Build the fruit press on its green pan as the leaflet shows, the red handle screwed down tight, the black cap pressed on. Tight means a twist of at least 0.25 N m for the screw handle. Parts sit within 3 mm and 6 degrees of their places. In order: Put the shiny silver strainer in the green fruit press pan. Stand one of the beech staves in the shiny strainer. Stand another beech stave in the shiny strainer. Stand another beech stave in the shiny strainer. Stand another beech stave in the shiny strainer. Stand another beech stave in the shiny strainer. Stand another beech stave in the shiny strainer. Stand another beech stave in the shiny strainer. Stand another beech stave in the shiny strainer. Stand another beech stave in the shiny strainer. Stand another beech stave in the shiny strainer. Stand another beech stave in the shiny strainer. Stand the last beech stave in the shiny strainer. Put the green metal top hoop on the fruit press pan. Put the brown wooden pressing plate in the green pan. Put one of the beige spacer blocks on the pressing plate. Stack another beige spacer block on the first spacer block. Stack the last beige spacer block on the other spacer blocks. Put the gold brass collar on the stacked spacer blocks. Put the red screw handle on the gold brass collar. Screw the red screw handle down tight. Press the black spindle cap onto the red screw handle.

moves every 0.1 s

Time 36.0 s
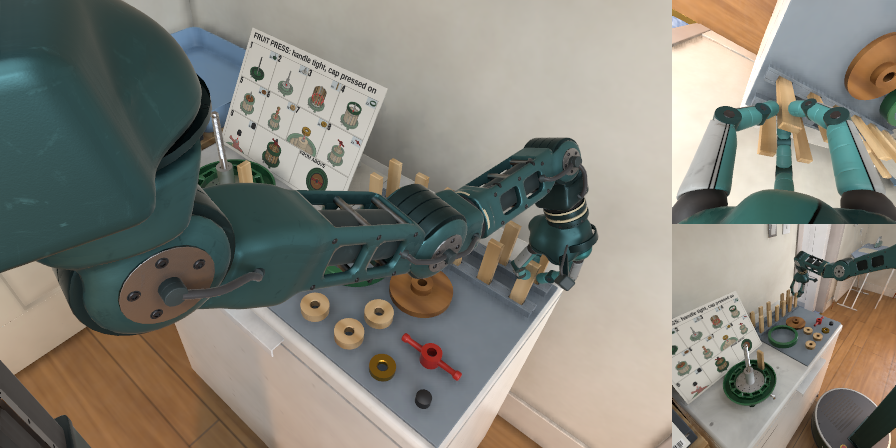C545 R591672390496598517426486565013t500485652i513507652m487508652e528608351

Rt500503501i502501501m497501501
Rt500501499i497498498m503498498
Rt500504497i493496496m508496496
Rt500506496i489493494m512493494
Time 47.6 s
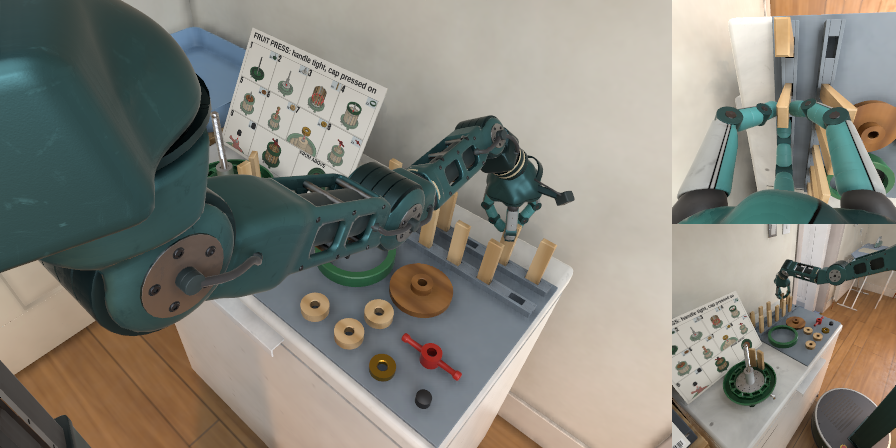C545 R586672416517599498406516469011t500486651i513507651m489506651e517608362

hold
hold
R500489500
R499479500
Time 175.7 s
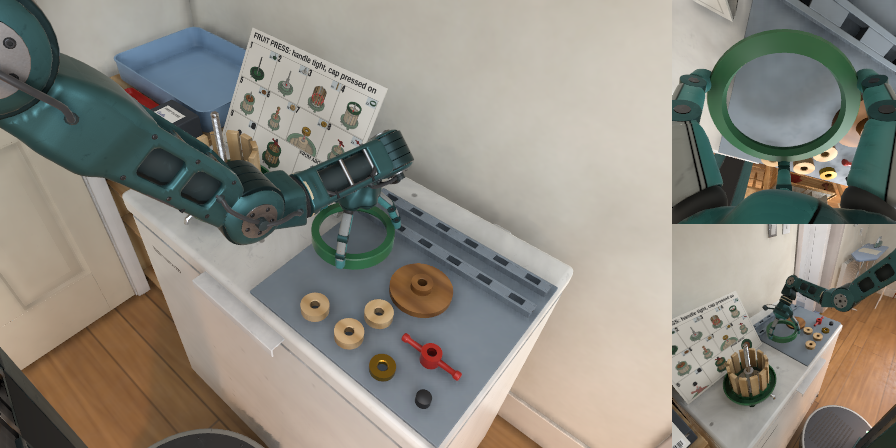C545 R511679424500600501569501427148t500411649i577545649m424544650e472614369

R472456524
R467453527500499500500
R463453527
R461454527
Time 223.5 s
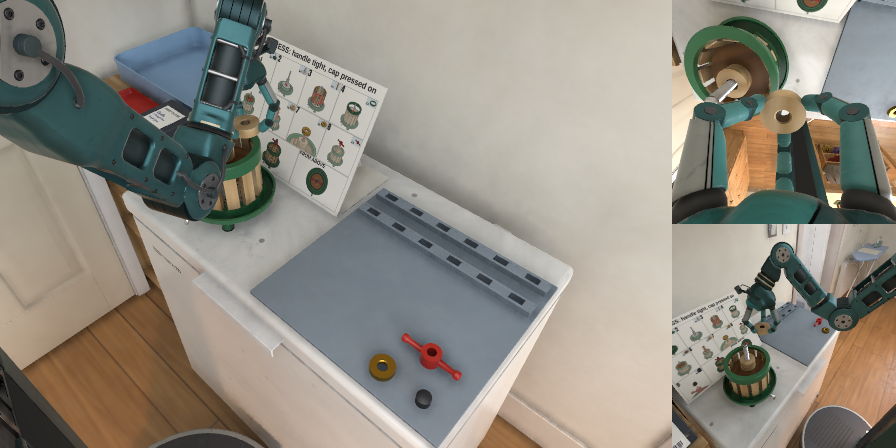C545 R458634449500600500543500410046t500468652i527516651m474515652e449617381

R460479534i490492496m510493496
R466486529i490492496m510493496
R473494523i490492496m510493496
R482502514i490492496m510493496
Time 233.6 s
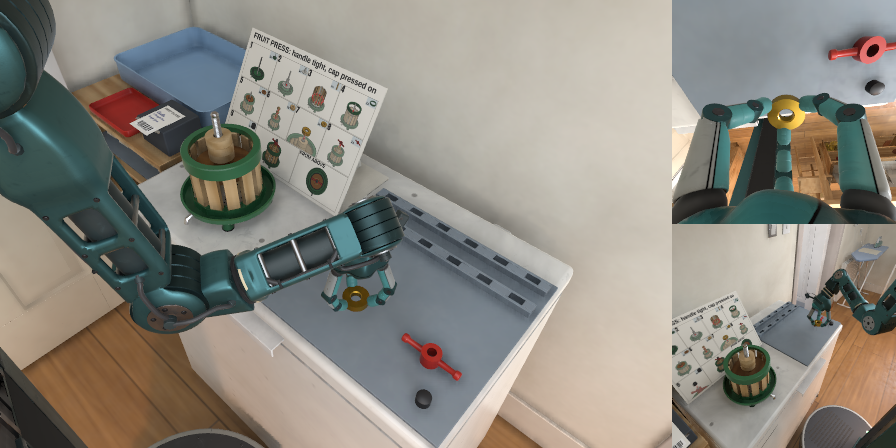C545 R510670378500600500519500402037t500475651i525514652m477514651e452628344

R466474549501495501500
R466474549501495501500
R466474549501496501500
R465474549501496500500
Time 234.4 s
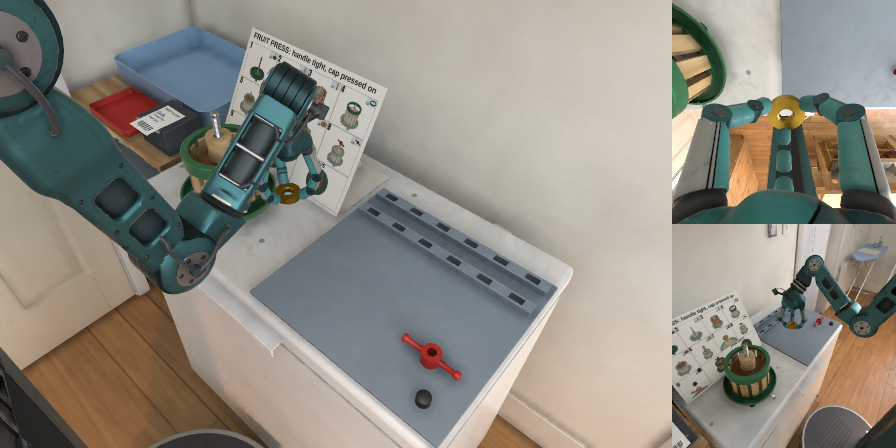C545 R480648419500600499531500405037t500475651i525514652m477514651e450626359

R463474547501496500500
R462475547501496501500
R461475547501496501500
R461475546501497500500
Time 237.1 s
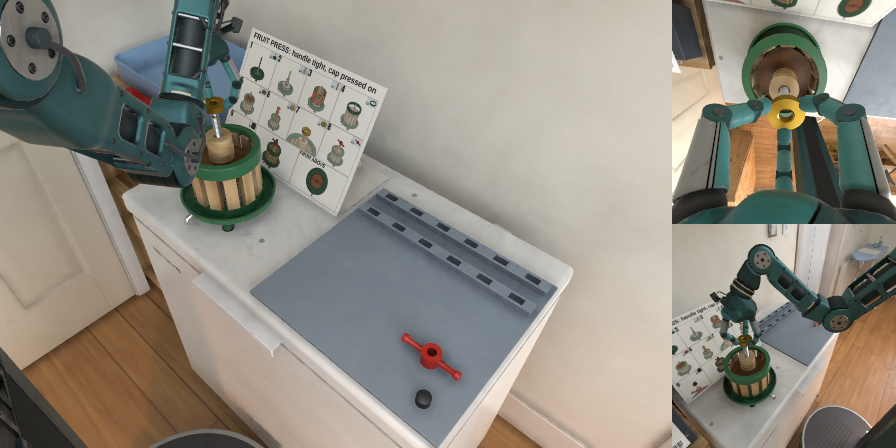C545 R442633462500600501542500409037t500475651i525514652m477513651e441612391

R499514500m525488487
R500517500m525488487
R500522500m525488487
R500525499m525488487
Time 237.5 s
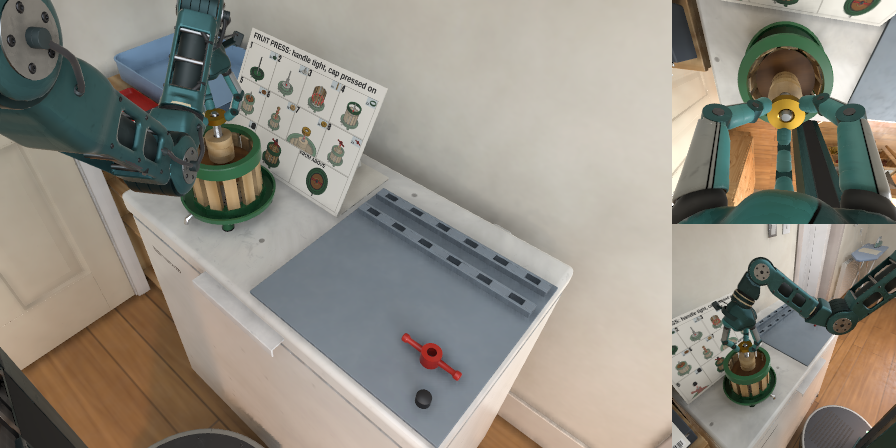C545 R442641463500600500542500409037t500475651i525514652m477513651e441614388

R500522499t500517493m525488487
R500516500m525488487
R500509500i475487486m525488487
R500503500i475487486m525488487
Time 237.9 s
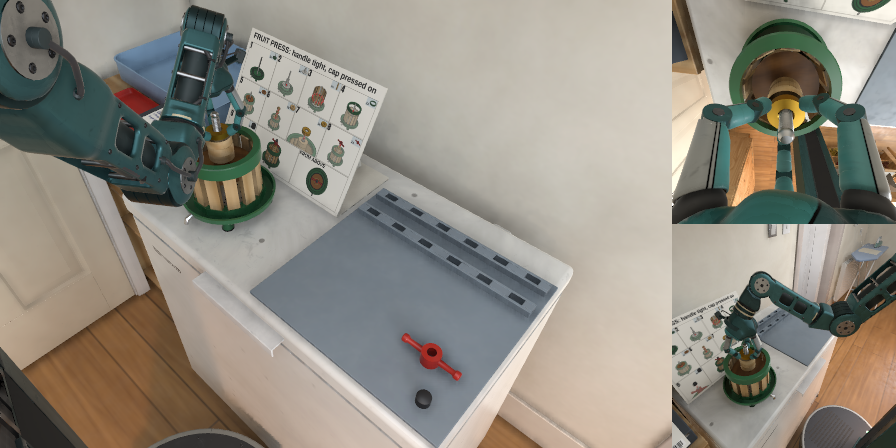C545 R442649463500600500542500409037t500475652i525514651m477513651e440615386

Ri475487486m525488487
Rm525488487
Rm525488487
Rm525488487
Rt500509497i487493495m513494495
Rt500499500i499500500m501500500
Ri501500500m499500500
R500498499t500499500i501501500m499501500
R500493499t500499500i501501500m499501500
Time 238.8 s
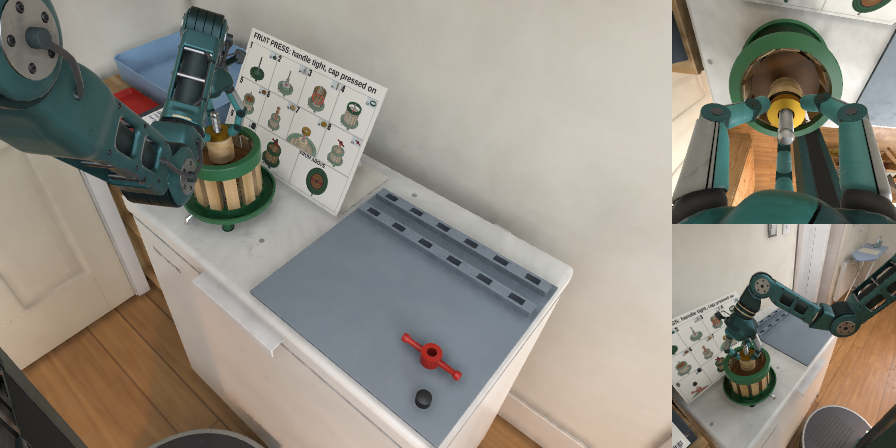C545 R442648462500600500542500409042t500473652i527515652m475515652e440616386

R500485500t500498500i501501500m498501500
R503480500t500494500i503502500m496502500
R506480499t500493500i504502500m496503500
R514484496499500501500t500494500m496502500
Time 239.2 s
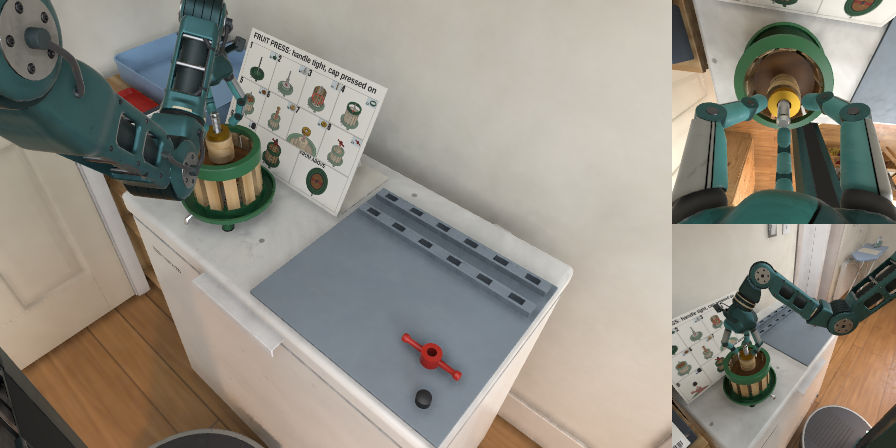C545 R443641462500600501542501409050t500467652i529517652m471516652e441614388

R524488494498500501500
R535494489498501501500
R543500482498501501500
R548506474498500501500
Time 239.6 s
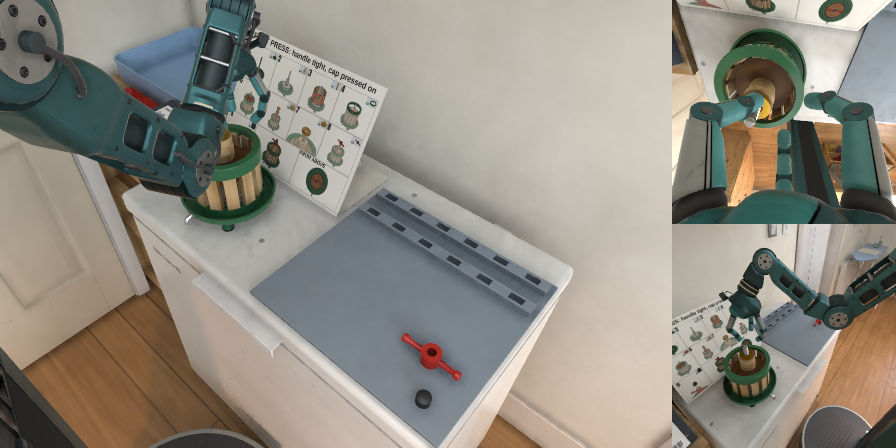C545 R456638458499600498541499409055t500464652i531518652m469518652e448613387

R550512468498500501500
R550516464498500500500
R550519463498500500500
R548520462
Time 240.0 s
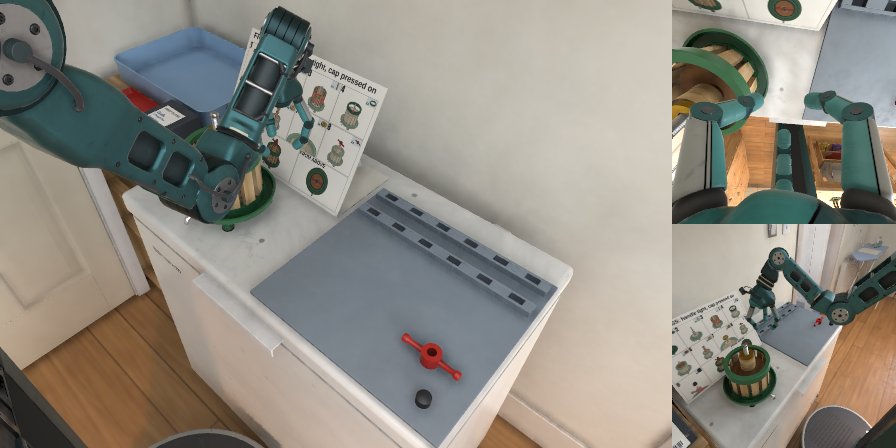C545 R478644444498600496542497409055t500464652i531518652m469518652e457616379

R547521461499501500500
R546521459499502500500
R544521458
R543521457499501500500
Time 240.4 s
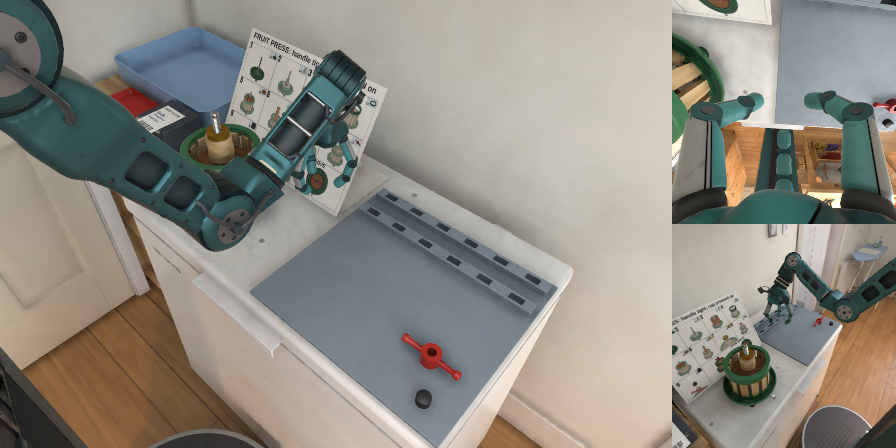C545 R498653427497600495540497408055t500464652i531518652m469518652e463619369

R542521456500502500500
R540520454
R539520453500502499500
R538519452500502499500
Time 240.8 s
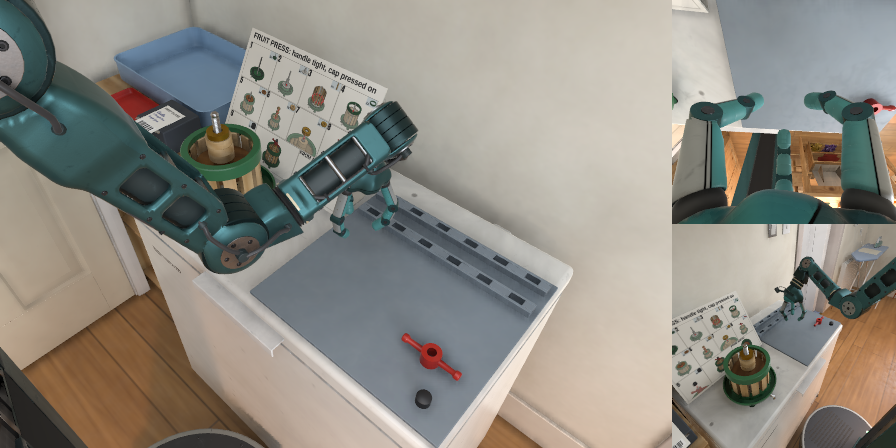C545 R515662407497600496538497407055t500464652i531518652m469518652e469619360

R537519451501502499500
R536519450501502499500
R535519449501502499500
R533519448501502499500
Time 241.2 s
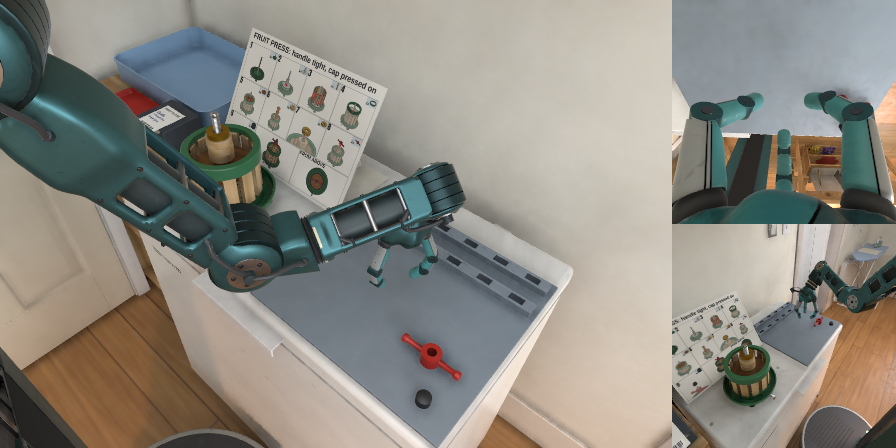C545 R531671386497600498535499406055t500464652i531518652m469518652e476618352

R531520448501502499500
R527521451501502498500
R522521458501502498500
R515520469
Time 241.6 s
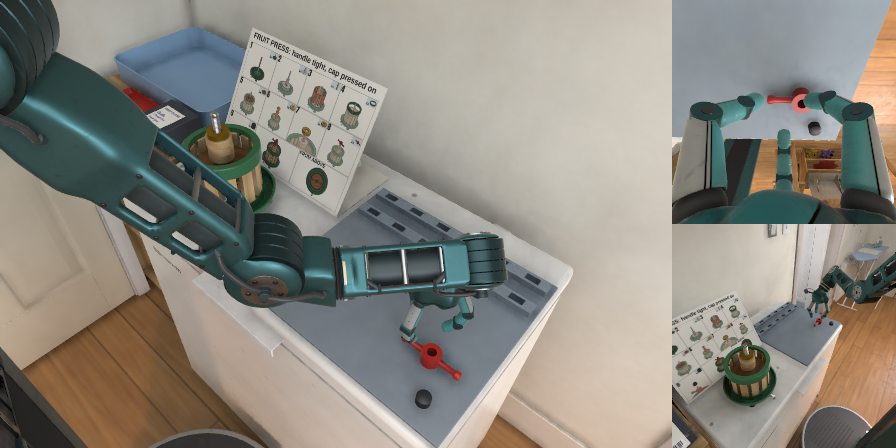C545 R543680366499600500532501405055t500464652i531518652m469518652e484613343

R508518481500501499500
R503514491
R501508496
R500503498
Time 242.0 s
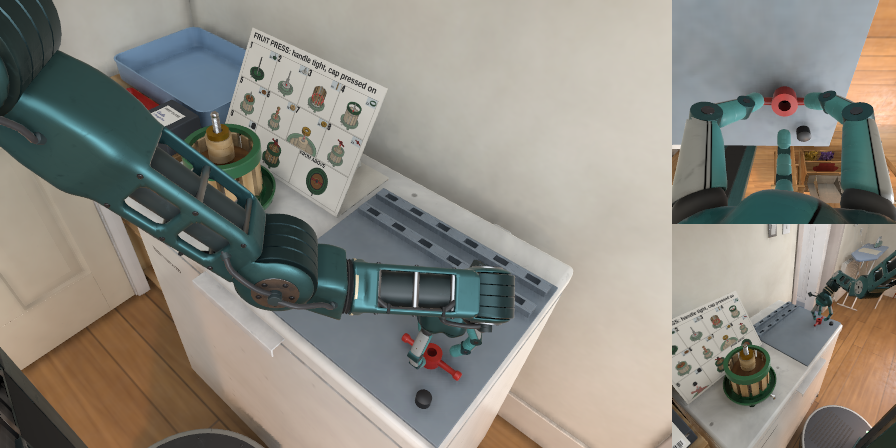C545 R545686360499600501531501405055t500464652i531518652m469518652e487611341

hold
hold
hold
hold
R500501501
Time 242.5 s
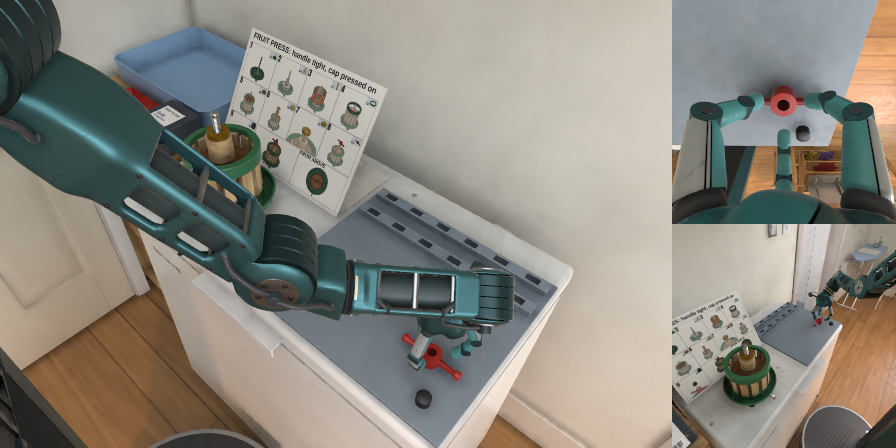C545 R545686360500600501531501405055t500464652i531518652m469518652e487611341

R500501502
hold
hold
hold
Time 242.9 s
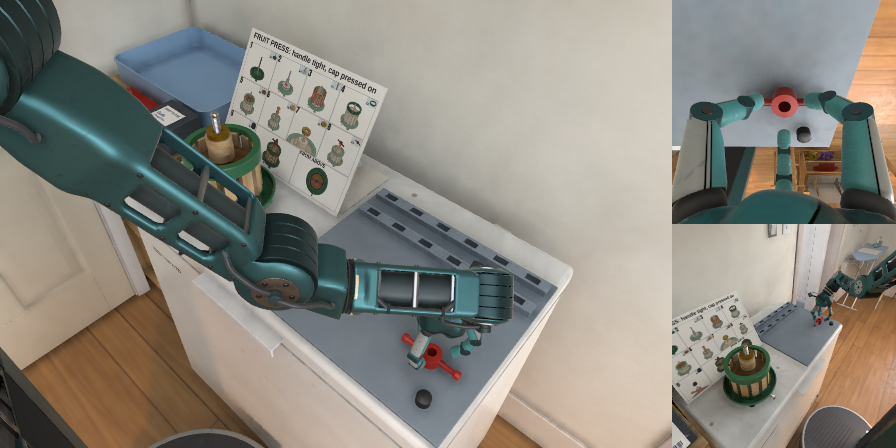C545 R545686361499600500531501405055t500464652i531518652m469518652e487611341

R500508500
R500516500
R501518500
R501516500500500499500
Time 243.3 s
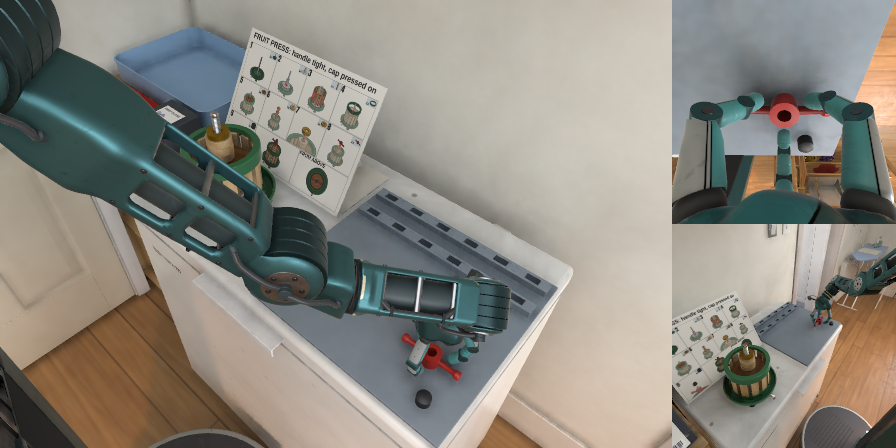C545 R545692361499600500531501405055t500464652i531518652m469518652e490609341

R500510500
hold
hold
Rt500502500i498499500m502499500
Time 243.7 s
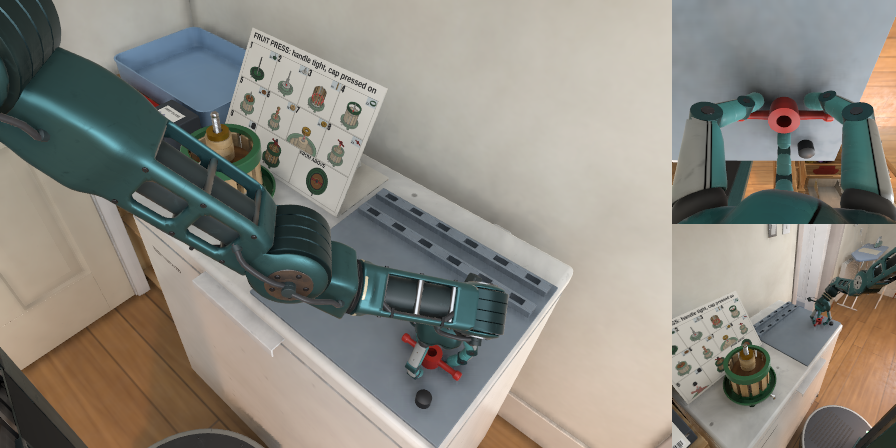C545 R545694361500600500531500405055t500464652i531518652m469518652e491608341

Rt500508500i493496500m506496500
Rt500511500i490494500m510494500
Rt500511500i490494500m510494500
Rt500511500i490494500m510494500
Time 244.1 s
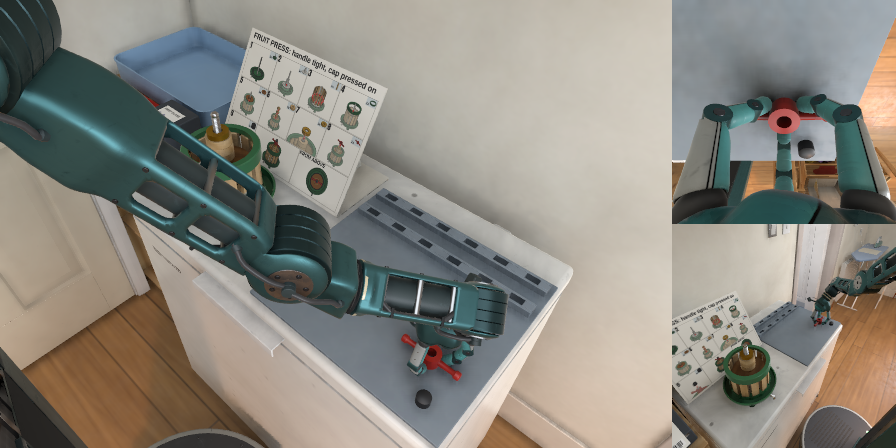C545 R545694361500600500531500405033t500476652i522513653m478513652e491608341

Rt500501499i498499499m501499499
Rt500503498i495497497m506497497
Rt500507496i490494494m511494494
Ri489494494m512493494
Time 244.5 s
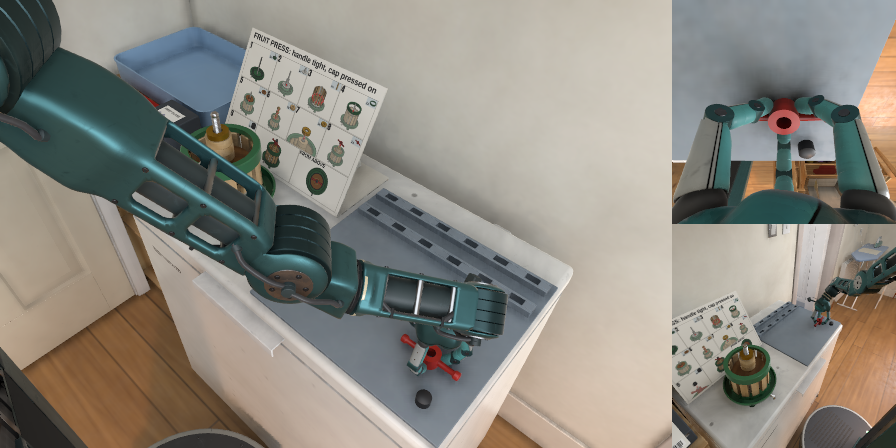C545 R545694361500600500531500405031t500477652i520512652m479512652e491608341

Ri490494495
hold
Ri491495496
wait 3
R501499500
hold
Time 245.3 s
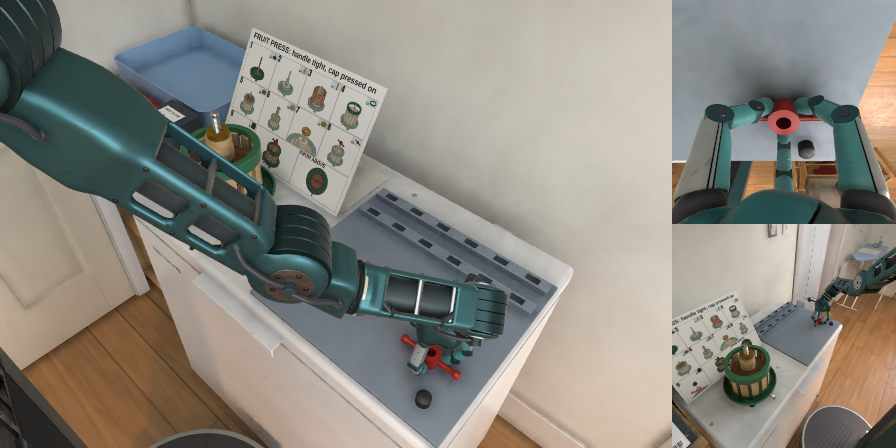C545 R545694361500600500531500405030t500477652i520511651m479512652e491607341

hold
R500499500
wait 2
R500489500
R500480501
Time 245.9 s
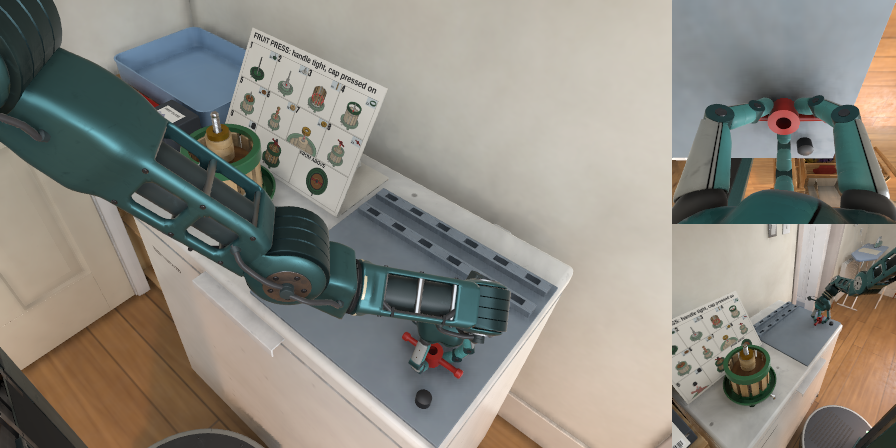C545 R546691361500600500531500405030t500477652i520511651m479512652e490608341

R498476504500499500500
R495476509500498501500t500508497i490495496m512492494
R489475520500497501500t500509496i488494495m514491493
R480475530500495501500t500510496i486493494m516490492
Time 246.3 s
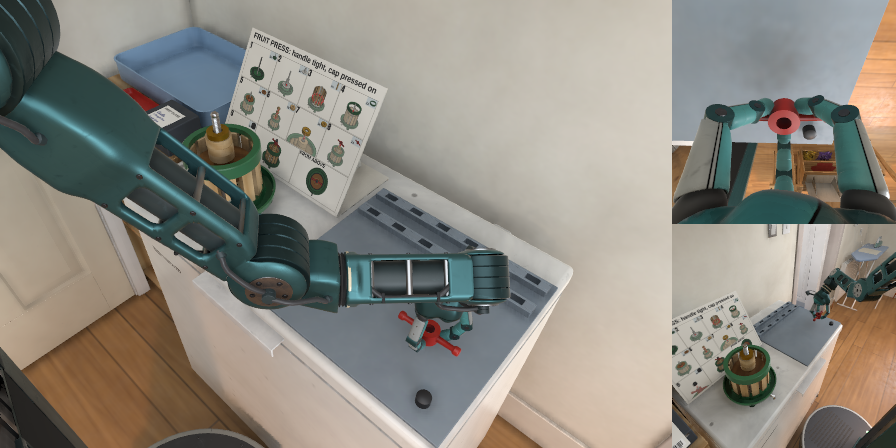C545 R542681366499600501535501406030t500477651i520511651m479512652e485613343

R471476540500493500500t500511495i485493493m516490491
R465476546500492500500i485493493m516490491
R461477548500492500500i485493493m516490491
R460478547500492500500i485493493m516490492
